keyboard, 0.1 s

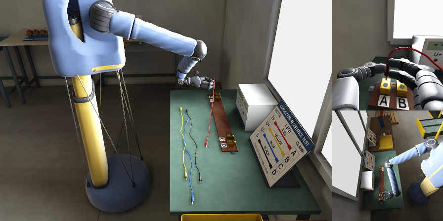R 336 923 1923, 99 14 10, 9 6 -99, 3, tips 0 -15 159, 15 9 160, -15 12 161. Base. Camera 1066, -1 52 86, 100 3 0

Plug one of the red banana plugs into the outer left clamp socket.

> d7 f9 w2 k1 x3
